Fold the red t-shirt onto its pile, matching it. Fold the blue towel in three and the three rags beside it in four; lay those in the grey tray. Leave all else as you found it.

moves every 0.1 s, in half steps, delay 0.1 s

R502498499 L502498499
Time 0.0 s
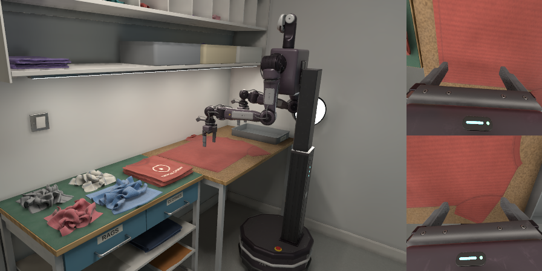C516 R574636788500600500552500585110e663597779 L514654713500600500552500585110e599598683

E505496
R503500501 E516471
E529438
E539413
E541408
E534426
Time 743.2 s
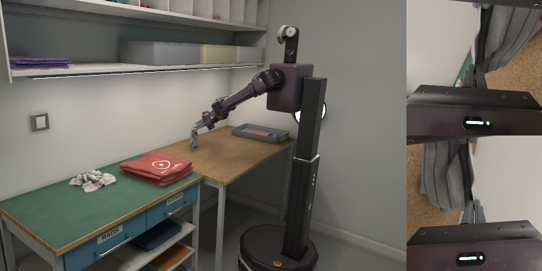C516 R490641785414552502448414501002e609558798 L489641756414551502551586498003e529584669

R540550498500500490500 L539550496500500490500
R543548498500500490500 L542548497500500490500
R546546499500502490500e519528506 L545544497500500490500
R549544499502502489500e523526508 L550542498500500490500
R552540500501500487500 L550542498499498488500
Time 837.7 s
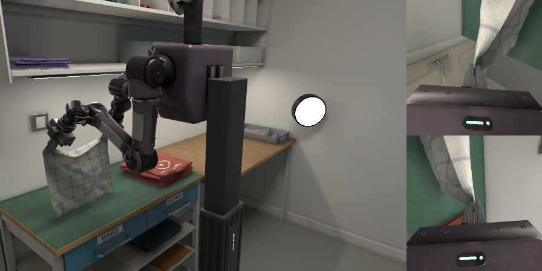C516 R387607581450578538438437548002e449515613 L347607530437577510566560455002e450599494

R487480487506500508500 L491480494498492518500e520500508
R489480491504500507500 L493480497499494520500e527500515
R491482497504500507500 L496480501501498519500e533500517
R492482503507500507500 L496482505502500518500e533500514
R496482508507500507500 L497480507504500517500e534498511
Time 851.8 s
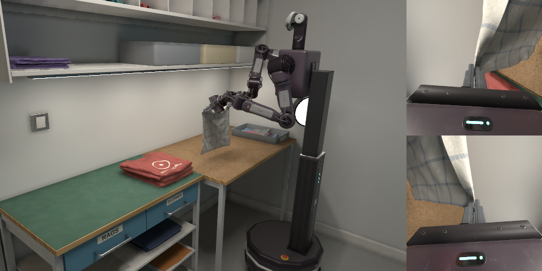C516 R546600772433553551458415532002e600507784 L504600718433553552542585468003e622597664

hold
hold
hold
hold
hold
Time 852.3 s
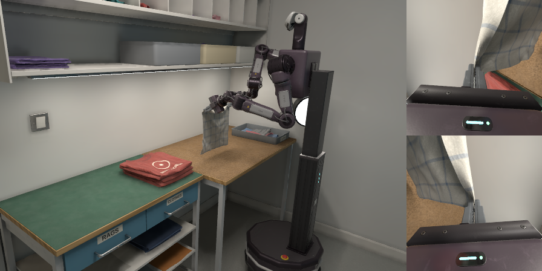C516 R546600772433553551458415532002e600507784 L504600718433553552542585468003e622597664

hold
hold
hold
hold
R512502504e502494499 L512500504e505498489
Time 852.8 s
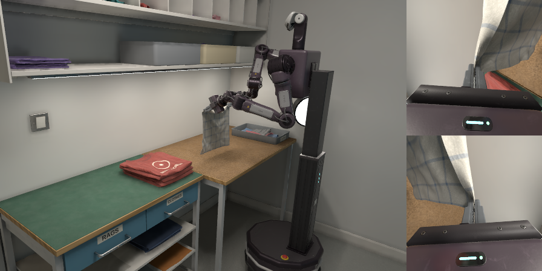C516 R546600772433553551458415532002e600507784 L504600718433553552542585468003e622597664

R525504507e500490493 L523504506e515496475
R536506509e499486488 L537506508e525490463
R544510514e500492493 L547510511e539486468
R551512518e499500498 L552512512500498500500
R555514520500498500500e499504498 L555512516
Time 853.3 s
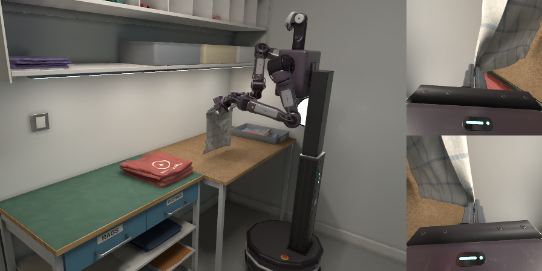C516 R554602775432553551458415532002e600505781 L512602720433553552542585468003e628594658

R558514521e494500485 L557514516e540476460
R555514520e492496467 L557514516499498503500e533476453
R547516516e489502464 L551518513e533478474
R537522515502500499500e490512475 L536522514e527482496
R511534519e495530511 L510532518
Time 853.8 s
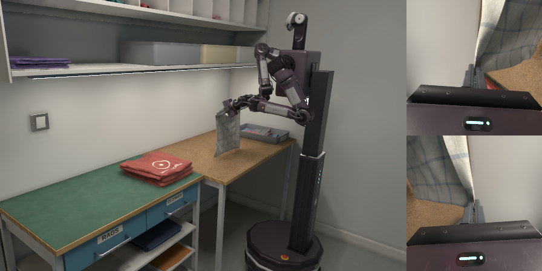C516 R568607780432553550457415532002e598505775 L527607724432553550542585468003e641587650

R486544522500500500500e504542548 L484542523
R469540526e517536573 L468540527499500498500
R462532529499500498500e526518577 L462532529
R462526529498500497500e531504569 L462524529498500497500
R463522528496498498500e529494556 L463520528498500497500
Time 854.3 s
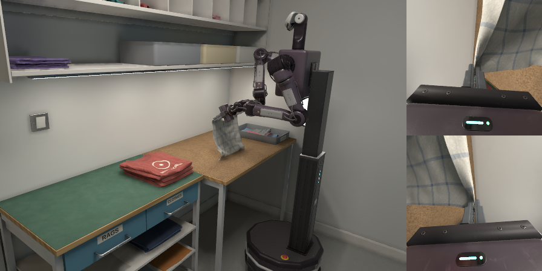C516 R561617787433554551456416532002e600514787 L520617731432554550543584468003e636591654

R463522528496498498500e527494547 L463522528498500497500
R461524527497500495500e522500536 L462526529497500495500
R461528527495500493500e518506529 L462528529495500493500
R461530527495498493500e517512527 L461530527497500495500
R464532525495498493500e515520526 L462532526497500495500
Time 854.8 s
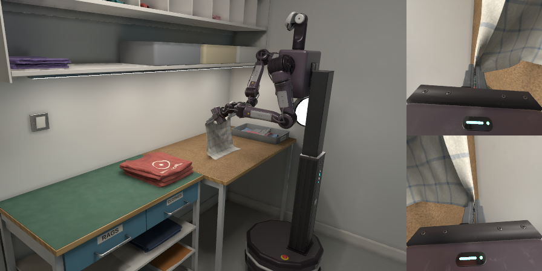C516 R550625795435559549453419535002e607515799 L509624739435559548547581465003e622597663

R467534526495498493500e518528526 L465532527495500493500
R468536524495500493500e516538523 L468536524495498493500
R469540522494500495500e515544519 L470540521495498493500
R470540521495500493500e513546518 L470540521495500493500
R472540522495500493500e516550516 L469540522494500492500
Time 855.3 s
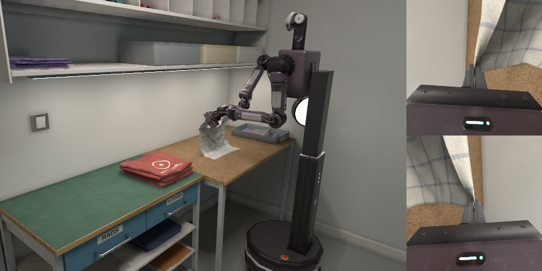C516 R540635803439565545448424539002e611524806 L499635747438565545552576462002e610599671

R472542522494500492500e515552511 L470542523494500492500
R472542522494498492500e512554504 L470542523494500492500
R470542521493498493500e510558498 L470542521494500492500
R472544519493500493500e513562494 L472542519494500492500
R473544521494500492500e509562484 L474544518494500492500
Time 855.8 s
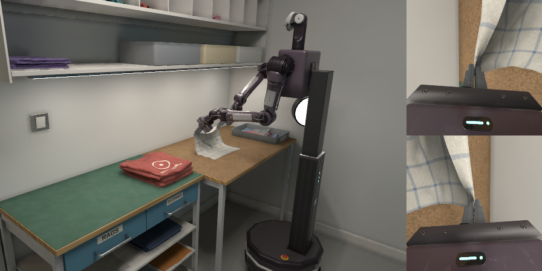C516 R531648809444572541442431543002e615539808 L490648753444572541558570458002e597597679

R475542520494500492500e496554473 L474542518493500490500
R478536518494500492500 L475536517494500492500
R480530514495500493500 L480530514495500493500
R485520510497500495500 L487520509497500495500
R493512505 L492512506498500497500
